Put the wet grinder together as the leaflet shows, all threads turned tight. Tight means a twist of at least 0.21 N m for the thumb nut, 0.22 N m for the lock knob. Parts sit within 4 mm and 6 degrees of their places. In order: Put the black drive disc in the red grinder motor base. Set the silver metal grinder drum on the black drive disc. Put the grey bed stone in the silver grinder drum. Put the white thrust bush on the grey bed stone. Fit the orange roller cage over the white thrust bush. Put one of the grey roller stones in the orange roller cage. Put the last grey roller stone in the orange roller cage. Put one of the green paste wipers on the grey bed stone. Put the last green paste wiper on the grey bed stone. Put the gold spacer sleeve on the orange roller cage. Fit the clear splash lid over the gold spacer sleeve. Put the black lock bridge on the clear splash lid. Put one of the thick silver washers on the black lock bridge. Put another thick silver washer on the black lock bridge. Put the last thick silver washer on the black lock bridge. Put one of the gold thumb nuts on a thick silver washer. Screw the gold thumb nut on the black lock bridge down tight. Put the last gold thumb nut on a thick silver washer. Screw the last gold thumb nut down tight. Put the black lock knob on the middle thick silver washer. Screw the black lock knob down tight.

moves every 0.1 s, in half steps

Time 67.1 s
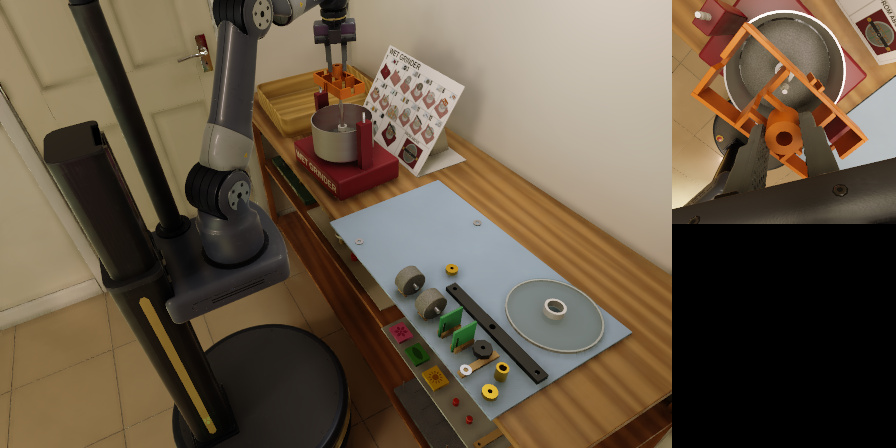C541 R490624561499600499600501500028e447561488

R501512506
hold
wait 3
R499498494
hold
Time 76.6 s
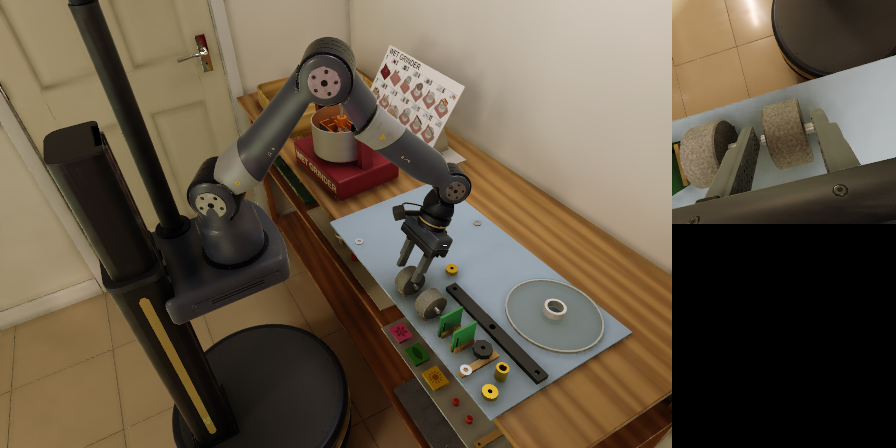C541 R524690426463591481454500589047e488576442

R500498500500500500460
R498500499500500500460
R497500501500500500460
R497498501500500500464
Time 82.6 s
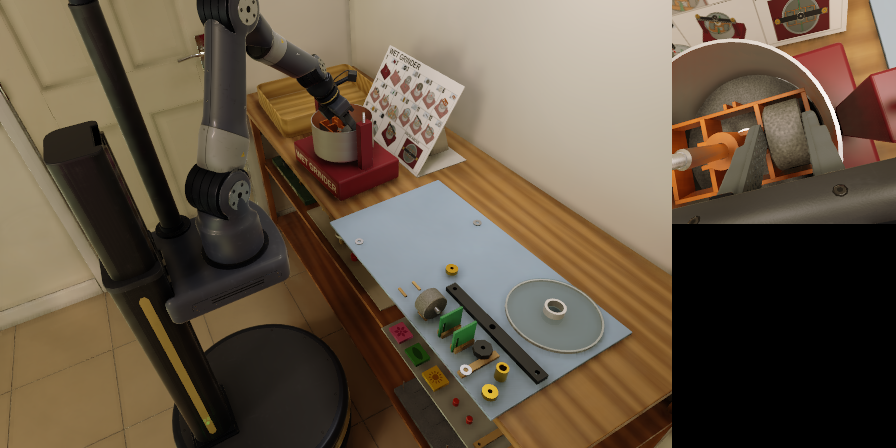C541 R498664551543587526551500414034e442556481

R498508496
hold
hold
hold
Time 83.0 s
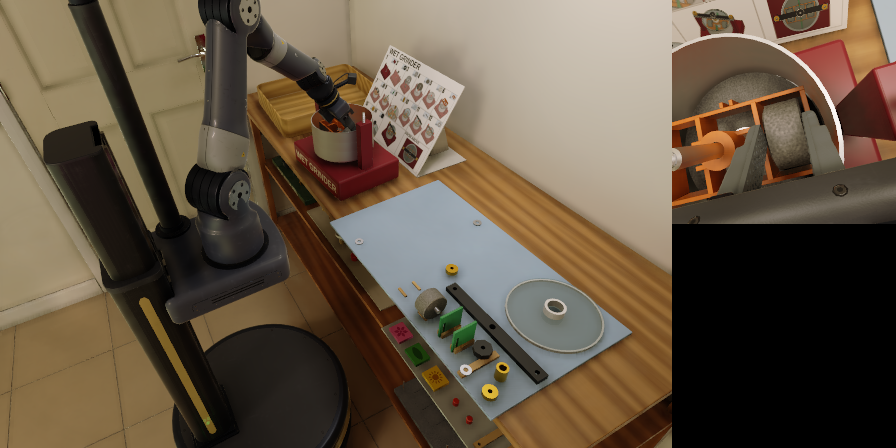C541 R497666550543587526551500414034e442557481

R501500498500500500510
R501500498500500500505
hold
hold
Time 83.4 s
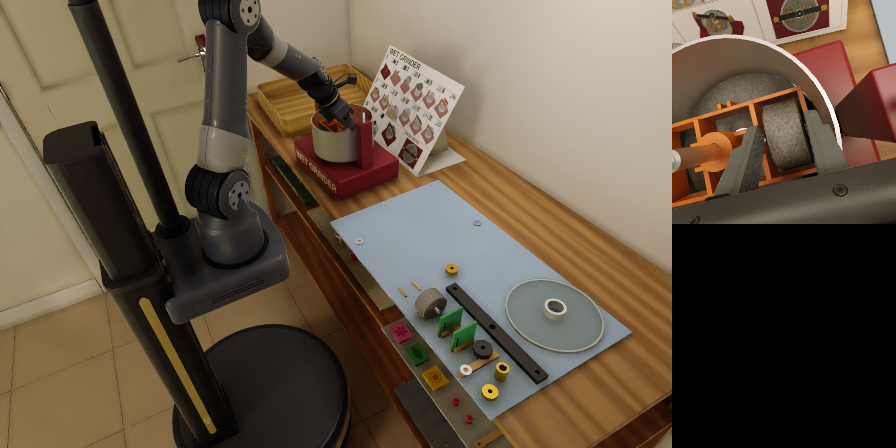C541 R498666550543586526551500414038e442557481

hold
hold
R498486499
R498466499
R499440497
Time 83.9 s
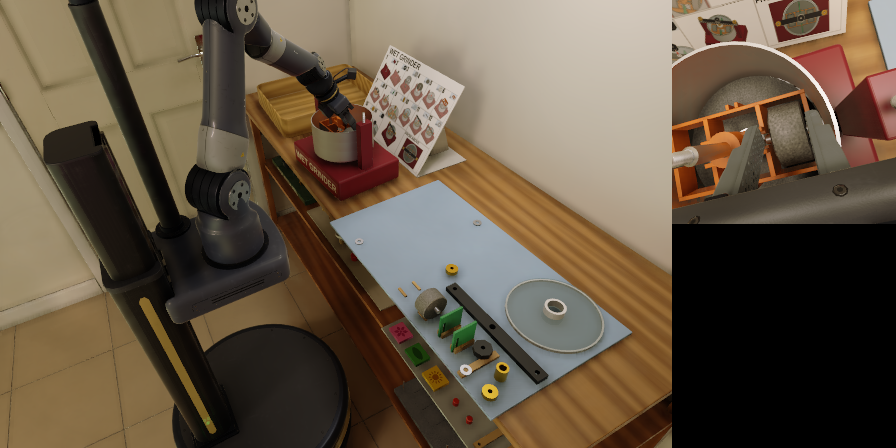C541 R498661550543587526551500414039e441556480

R497424486499504502500
R490428454499522502500
R479446420499540502500
R476472397499552502500
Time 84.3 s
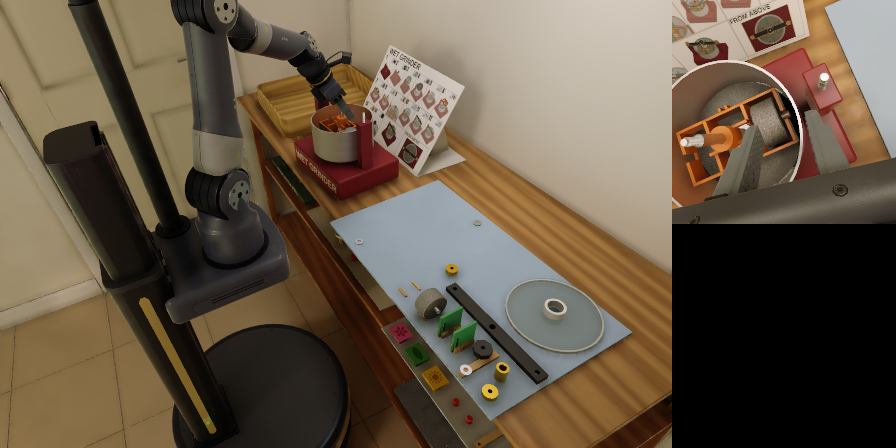C541 R495647539546587516532500405039e434551468

R480494387499558502500
R486506382499564502500
R495512380499568502503
R506514381499568502500
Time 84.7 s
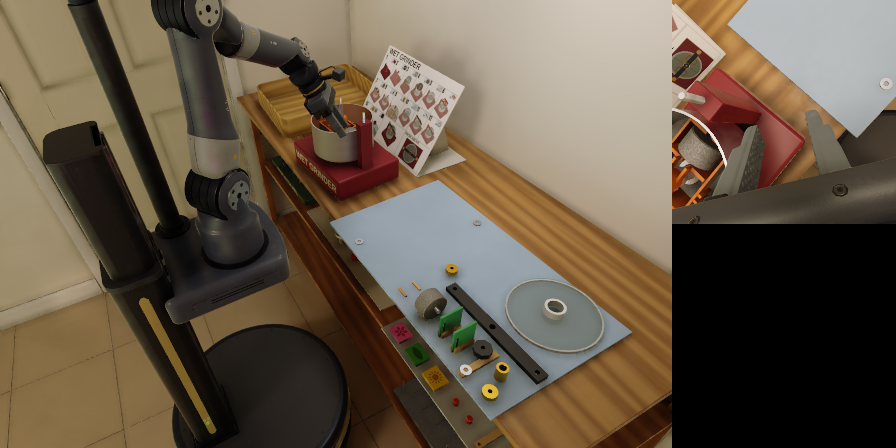C541 R493649514547588493485500401042e429549459

R515518382499568502500
R526522384501570503500
R533524387501570503500
R538524391499570502500
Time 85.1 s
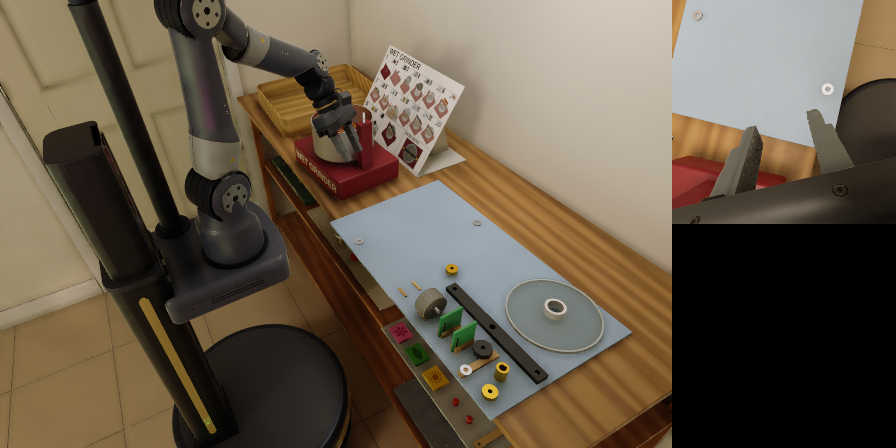C541 R498653489536589472439500421042e431549457

R539526396500568500500
R542526396500568500503
R541526397502566501500
R541526397502568501500
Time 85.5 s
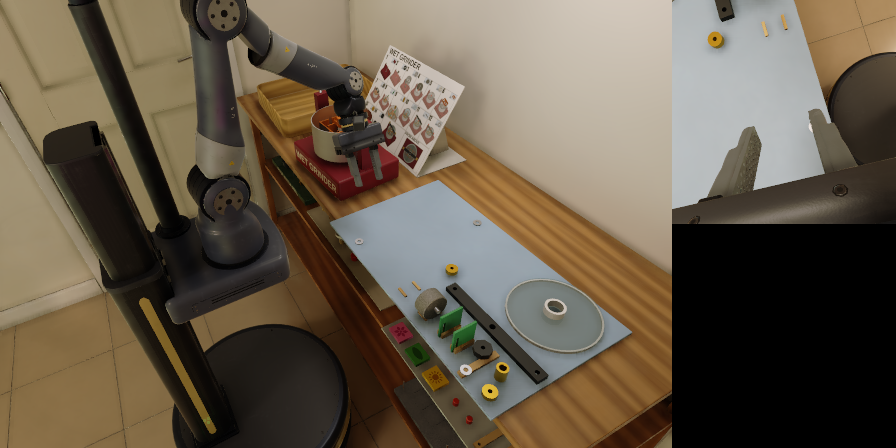C541 R507658467517590459408500461045e440550459

R540526399500568500500
R540528399500568500500
R542528400501568498500
R540526402501566498500
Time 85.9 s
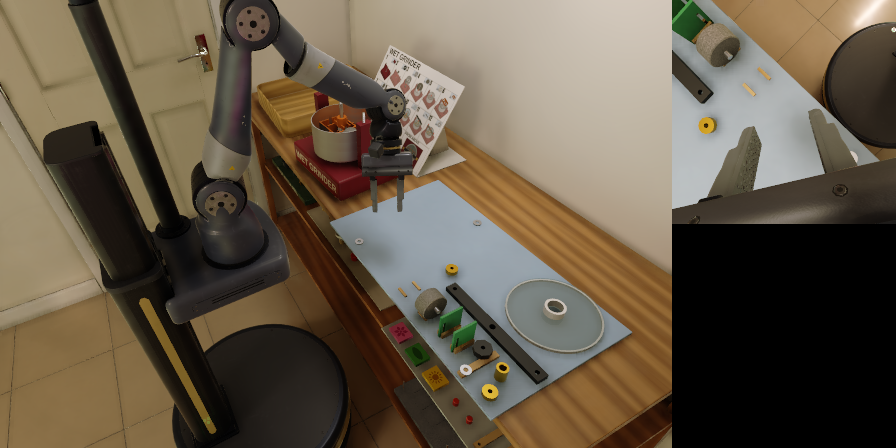C541 R516664446495590457401500511045e456554457

R540526402501568498500
R540526406501566498500
R540526406501566498503
R540526406501566498500
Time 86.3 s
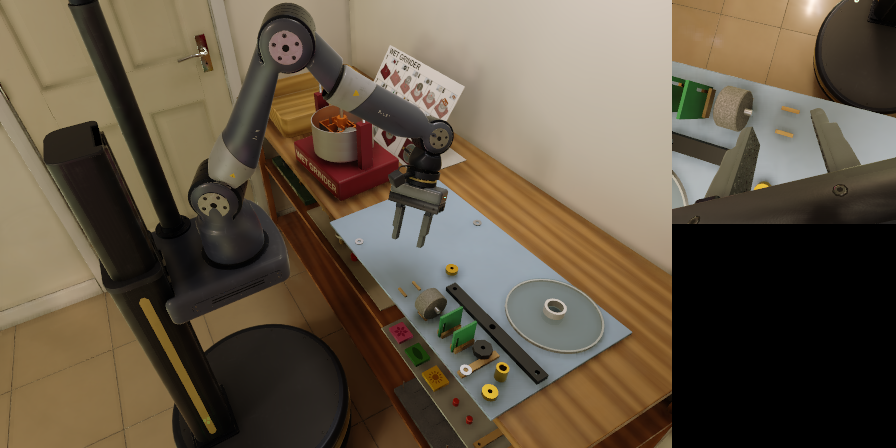C541 R525670426475591466419500558048e472562448

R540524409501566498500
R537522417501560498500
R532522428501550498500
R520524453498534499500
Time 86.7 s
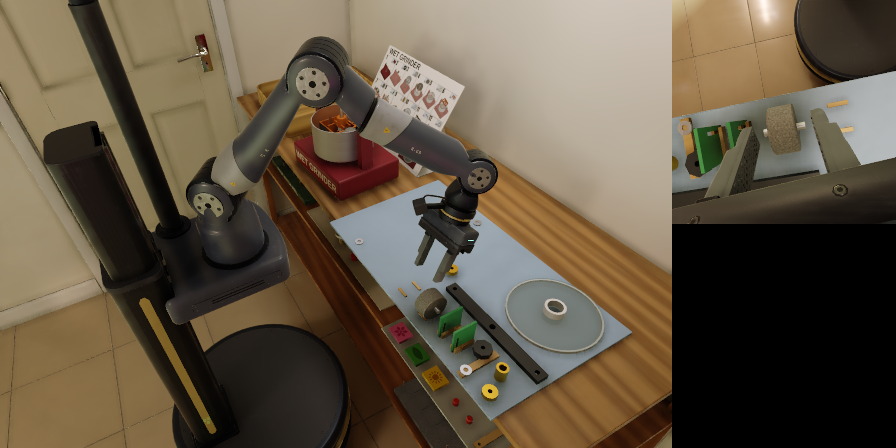C541 R533675409464591480450499587048e485573436

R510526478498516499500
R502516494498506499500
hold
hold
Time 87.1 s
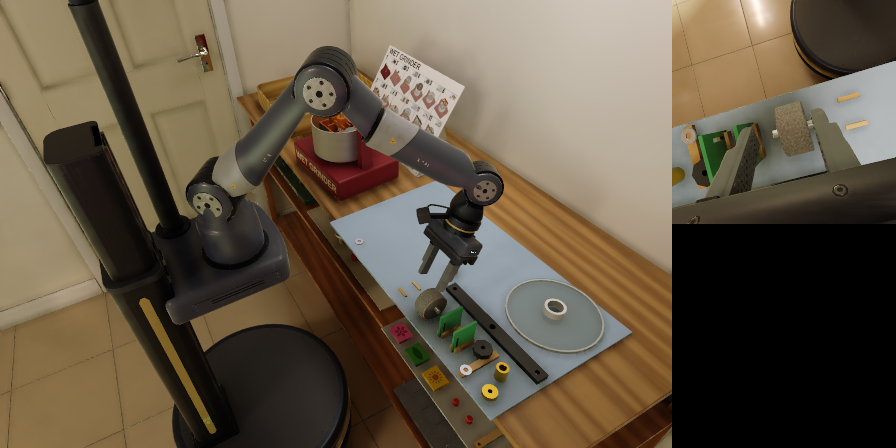C541 R534678407463591481455500589048e488577433

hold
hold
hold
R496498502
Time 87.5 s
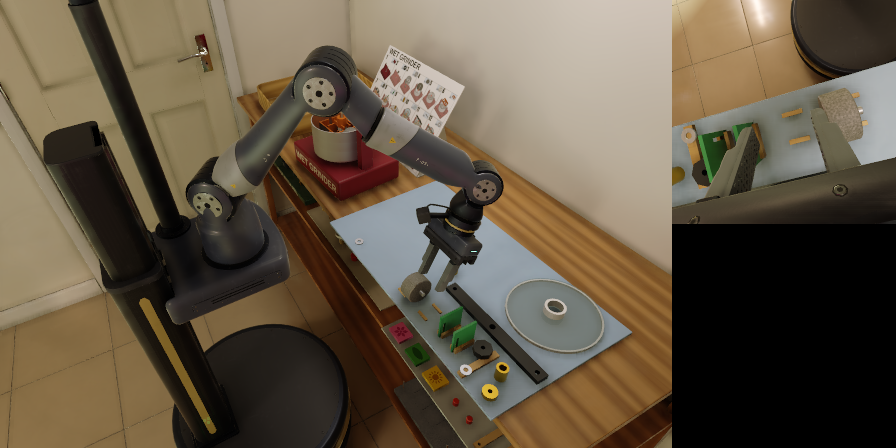C541 R534678408463591481454500589048e488576433

R495498504
hold
hold
R499498502
R495490507
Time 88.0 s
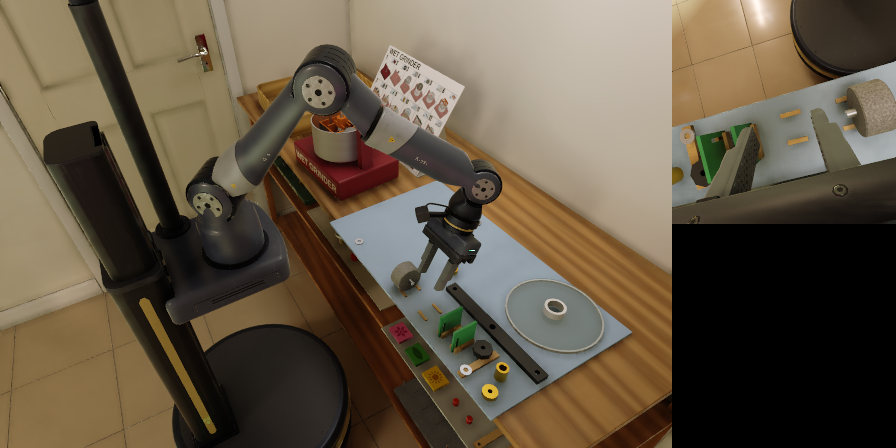C541 R534678408463591481454500589048e487576434

R489482517
R475484544
R463492569
R458496580
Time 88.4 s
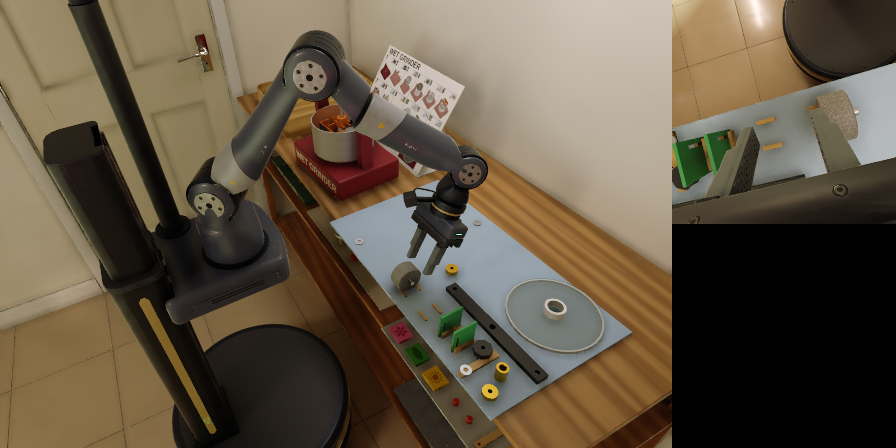C541 R528675419463591481454500589048e483571438

R459500578
R471510553502500501500
R485518526
R493514510
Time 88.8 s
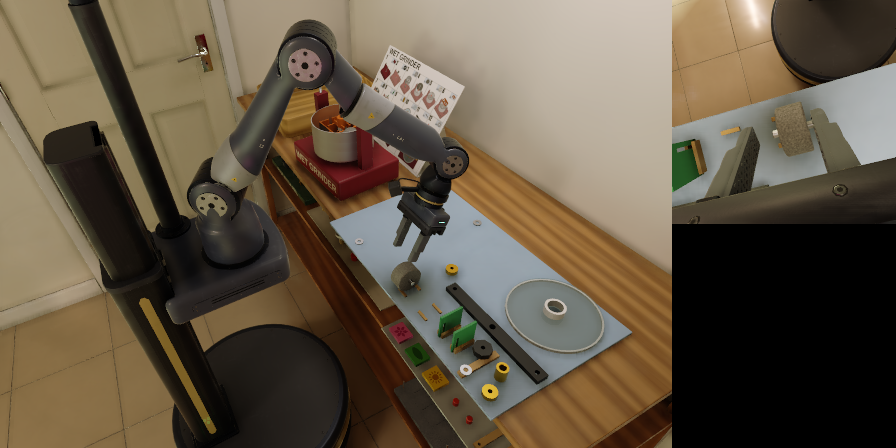C541 R522678429463591481454500589048e480568444

hold
hold
hold
R500510500
R500520500500498500500
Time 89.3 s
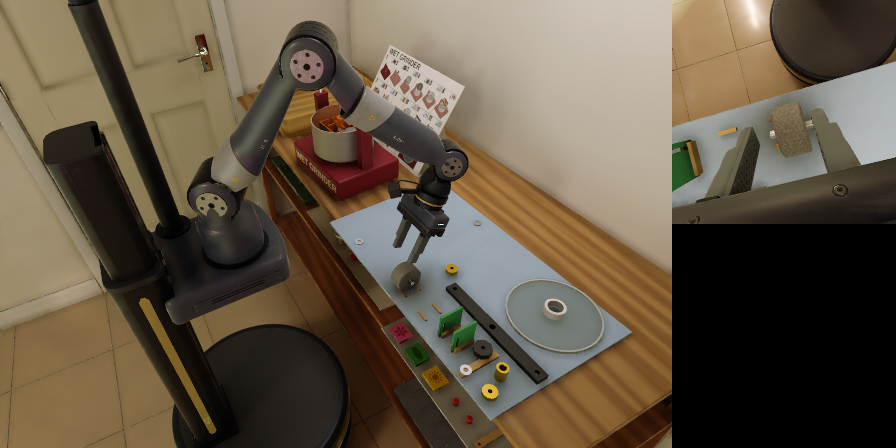C541 R522679429463591481454500589048e481569444

R500532500
R498540499
R498538499
R498530499
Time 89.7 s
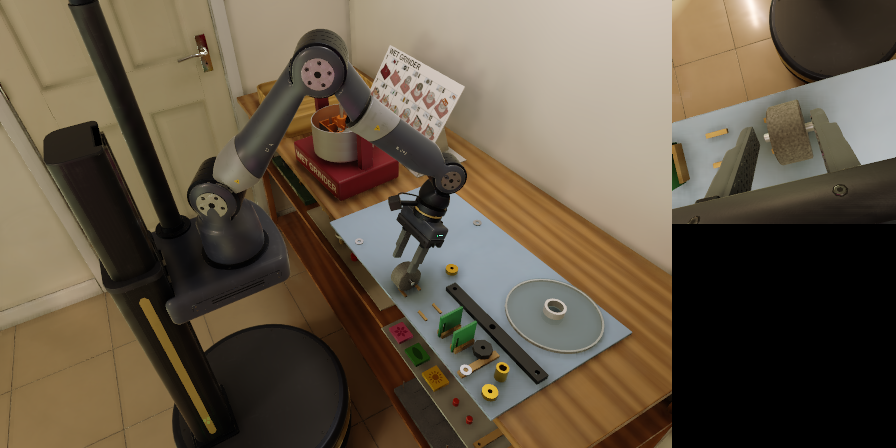C541 R522687429463591481453500589048e485573444

R500522500
R500516500
R500508500
R498502499
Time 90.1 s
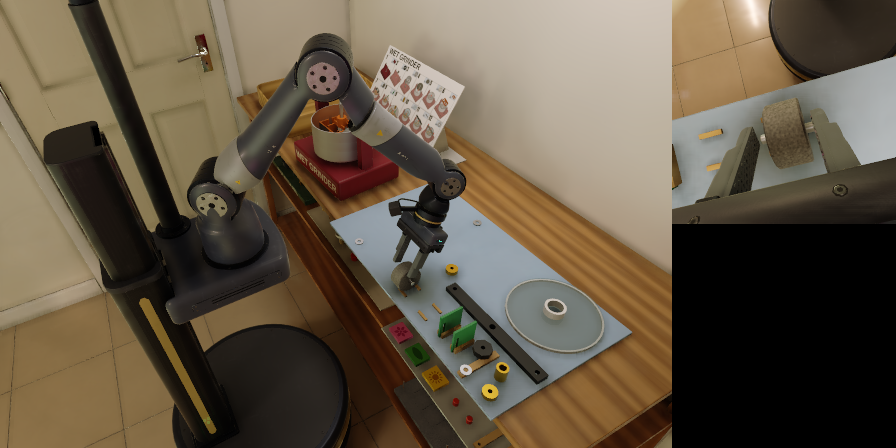C541 R523690429463591481453500588048e487575444

hold
R498500499501500498460
R498498499501500498460
R498498499500500500460
R497500501500500500463
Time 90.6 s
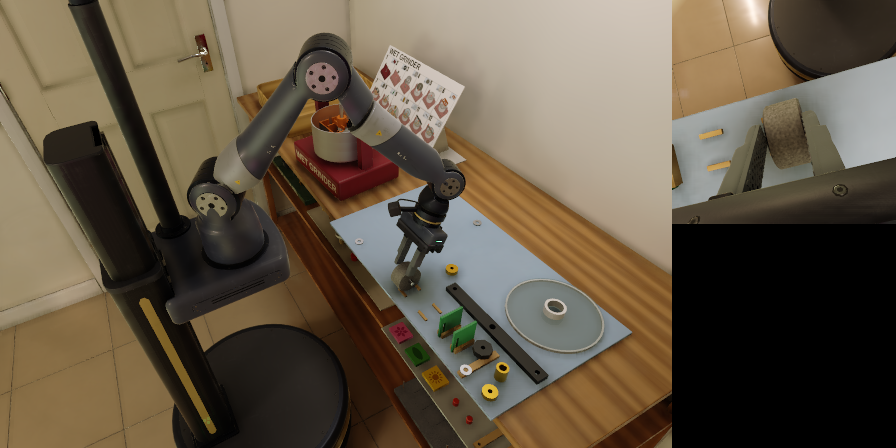C541 R522690429463591481453500589034e487574443

hold
R500500500
hold
hold
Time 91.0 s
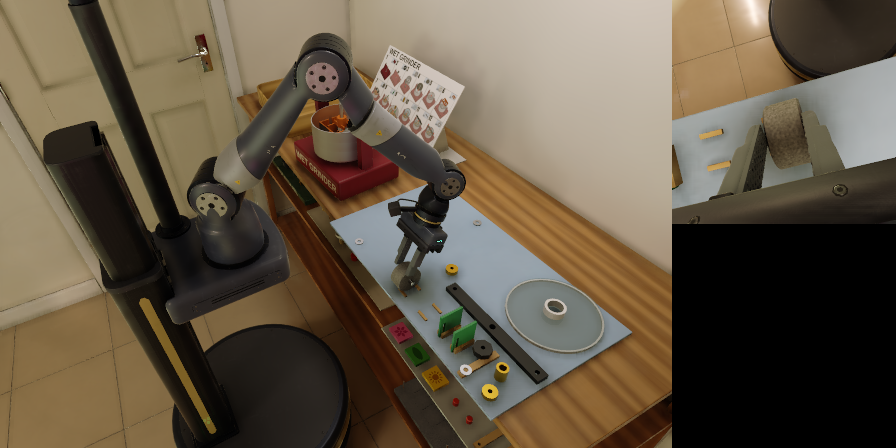C541 R523690429463591481453500589034e487574444

R498484499
R498468503500496500500
R490452525500482500500
R481442550500466500500
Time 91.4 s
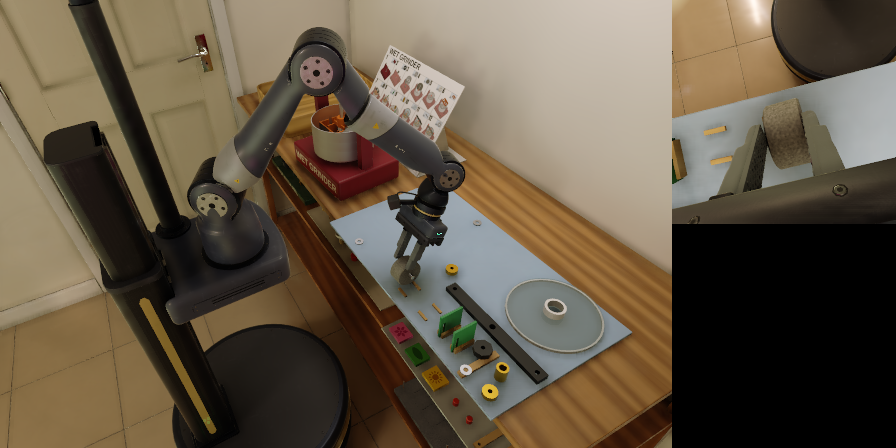C541 R522685431464591479448499586034e483571445

R473438569499454502500
R469442581499444502500
R469444588499440502500
R469442588499440502500
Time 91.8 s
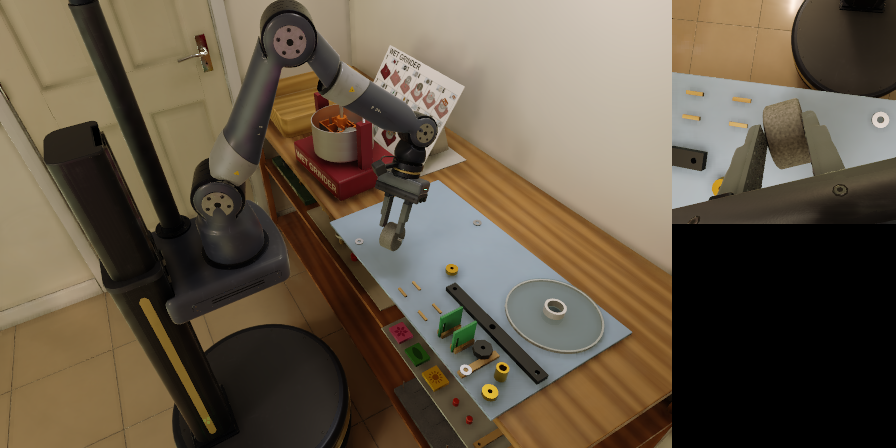C541 R516672448475591466419500558034e470561456

R470444586499442502500
R470444586497440501500
R470444586497440501500
R471444589499440502500
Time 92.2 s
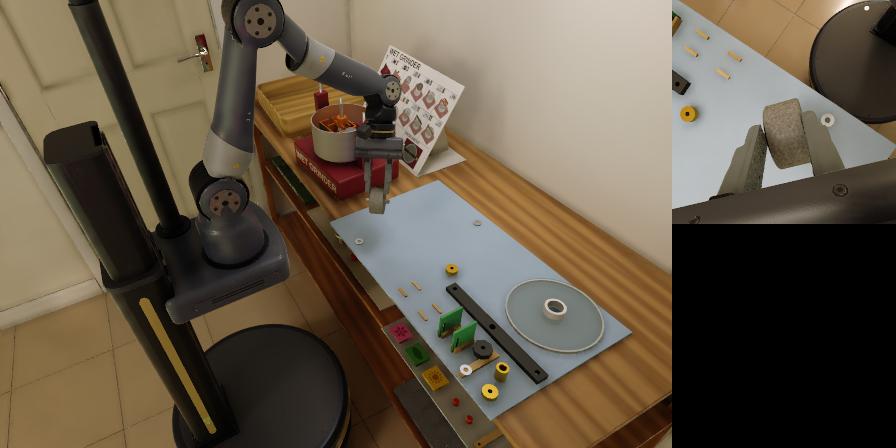C541 R509660467493590456401500516034e454555463

R472446587499442502500
R474444588500442500500
R472444590500440500500
R473444593500440500500
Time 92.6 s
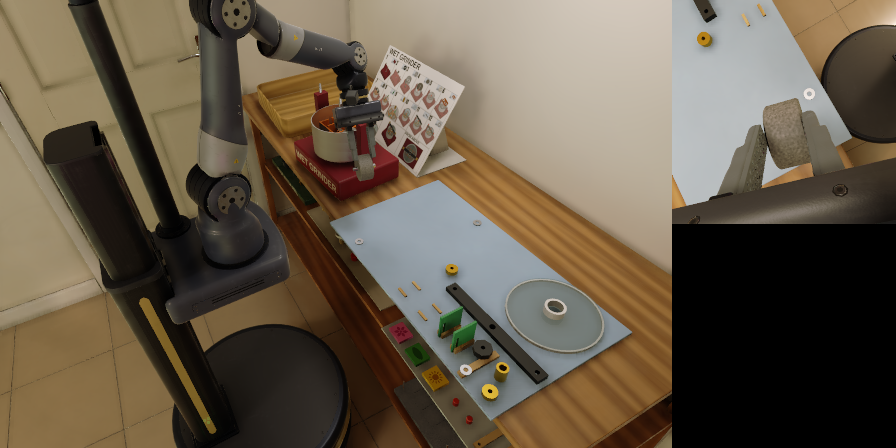C541 R503648487513589457404500471034e442551464

R471444592498440499500
R472444595498440499500
R472444595500440500500
R473446593500440500500
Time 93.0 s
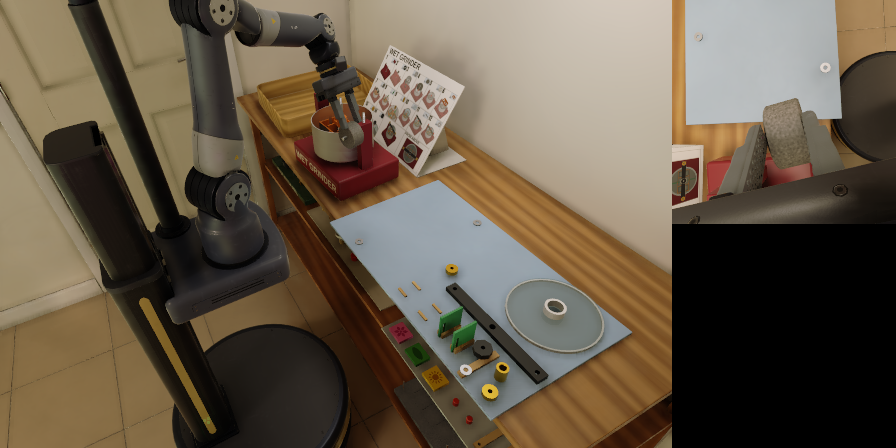C541 R497637508531589466428500431034e434550464

R474450596499440497500
R473452603499438497500
R475460604500436500500
R477466608500434500500
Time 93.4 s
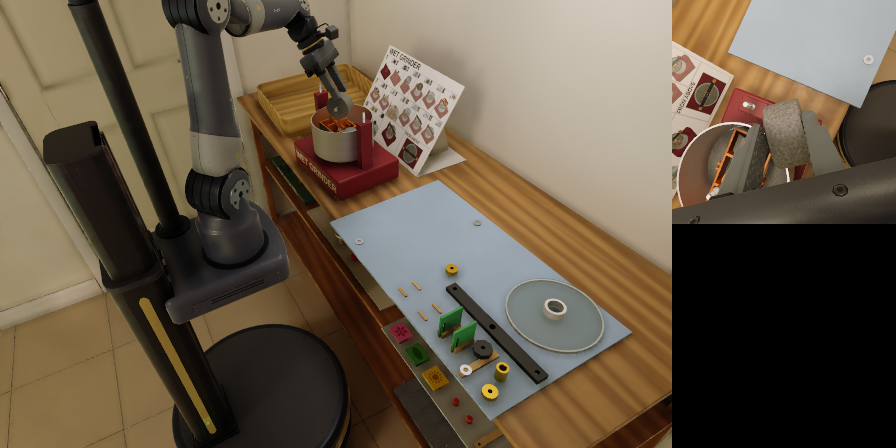C541 R491627530545588484467499405034e431550466

R481474610501434498500
R483482614501432498500
R486490614501434498500
R487500612502436497500
